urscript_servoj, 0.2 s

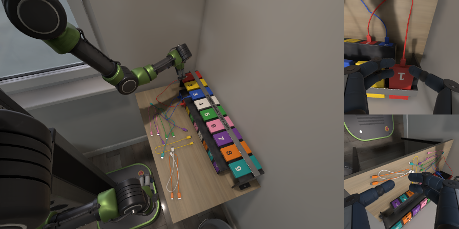R joints -3 -46 136 -8 -79 -78, 231 -157 172, 24 53 -81, -1 84 54, 25, tips 0 -21 130, 12 21 131, -12 21 131. L joints 17 20 77 -37 -82 -105, 583 443 164, 7 -1 -100, 0 100 -1, 25, tips 0 22 130, 12 -20 130, -12 -21 131. Torso joints 779. Base. Camera 258 -328 910, 20 54 -82, 94 -33 1
servoj([-0.0486, -0.8110, 2.3663, -0.1451, -1.3721, -1.3661]) # right
rq_move(205) # right
set_thumb([0.000, -0.021, 0.130]) # right
set_index([0.012, 0.021, 0.131]) # right
set_middle([-0.012, 0.021, 0.131]) # right
servoj([0.3023, 0.3559, 1.3400, -0.6445, -1.4314, -1.8391]) # left
rq_move(204) # left
set_thumb([0.000, 0.022, 0.130]) # left
set_index([0.012, -0.020, 0.130]) # left
set_middle([-0.012, -0.021, 0.131]) # left
set_torso([0.779])
set_base([0.000, 0.000, 0.0000])

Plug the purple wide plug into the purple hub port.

servoj([-0.0470, -0.8096, 2.3656, -0.1446, -1.3730, -1.3679]) # right
servoj([0.2966, 0.3092, 1.4228, -0.6248, -1.4637, -1.8528]) # left
set_index([0.012, -0.021, 0.130]) # left
set_middle([-0.012, -0.021, 0.130]) # left
set_base([0.000, 0.000, -0.0001])
